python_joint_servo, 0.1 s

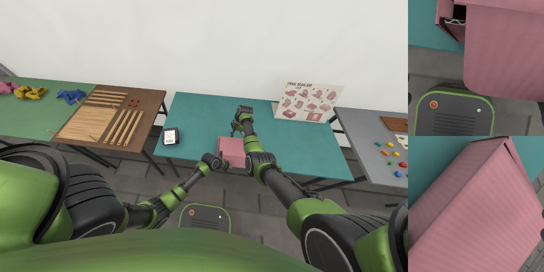R joints -7 35 51 11 -84 135, 612 -176 907, -39 -34 -85, -49 -71 51, 126, tips 0 -79 144, 12 74 147, -12 74 147. L joints -36 -4 92 29 -56 115, 422 -57 838, 22 0 -98, 6 -100 1, 126, tips 0 73 147, 12 -74 146, -12 -74 147. Torso joints 737. Base. Camera 103 9 1729, 52 7 -85, 14 -99 0
right.servo_j([-0.122, 0.614, 0.894, 0.192, -1.468, 2.353])
right.gripper.move(0.126)
right.move_thumb(0.000, -0.079, 0.144)
right.move_index(0.012, 0.074, 0.147)
right.move_middle(-0.012, 0.074, 0.147)
left.servo_j([-0.628, -0.066, 1.612, 0.500, -0.974, 2.014])
left.gripper.move(0.126)
left.move_thumb(0.000, 0.073, 0.147)
left.move_index(0.012, -0.074, 0.146)
left.move_middle(-0.012, -0.074, 0.147)
torso.move(0.737)
base.move(0.000, 0.000, 0.000)

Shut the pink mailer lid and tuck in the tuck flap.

right.servo_j([-0.156, 0.690, 0.760, 0.124, -1.483, 2.331])
right.gripper.move(0.120)
right.move_thumb(0.000, -0.073, 0.146)
left.servo_j([-0.594, -0.019, 1.639, 0.500, -1.081, 2.048])
left.move_thumb(0.000, 0.074, 0.146)
left.move_index(0.012, -0.074, 0.147)
